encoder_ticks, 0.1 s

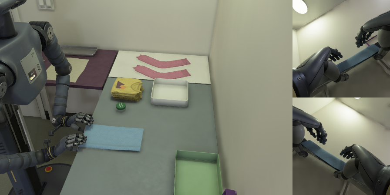R joints -14 21 -63 78 -136 -74 138, 297 -30 -3, 92 26 -28, 26 12 96, 62, tips 15 8 124, 21 85 125, 4 85 125, -13 86 121, -28 88 109. L joints 2 32 -89 81 -115 -89 132, 295 82 -3, 92 -26 -29, -27 12 -96, 62, tips 15 -8 124, 21 -85 125, 4 -85 125, -12 -86 122, -27 -84 111. Torso joints 762. Base. Camera 718 -981 1042, -9 79 -60, 99 12 1
1890,2284,1334,2933,501,1205,3620,62,15,8,124,21,85,125,4,85,125,-13,86,121,-28,88,109,2068,2409,1035,2971,739,1037,3552,62,15,-8,124,21,-85,125,4,-85,125,-12,-86,122,-27,-84,111,762,0,0,2048

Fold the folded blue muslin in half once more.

1881,2291,1332,2947,499,1205,3613,62,15,8,125,21,85,125,4,85,125,-13,85,122,-27,88,109,2062,2415,1033,2984,735,1034,3542,62,15,-8,124,21,-85,125,4,-86,125,-12,-86,122,-27,-86,109,762,0,0,2048
